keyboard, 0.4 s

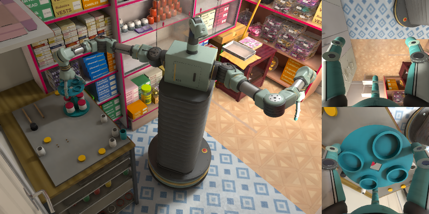R -544 1076 1249, 0 100 0, 85 0 -52, 142, tips 0 -85 144, 77 43 142, -76 43 142. L 761 1025 1049, 0 100 0, -94 0 35, 142, tips 0 82 147, 71 -41 147, -71 -41 147. Base. Camera 1270, 2 70 71, 100 -3 0

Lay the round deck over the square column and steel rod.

R> a1 f35 middle -1 0 0
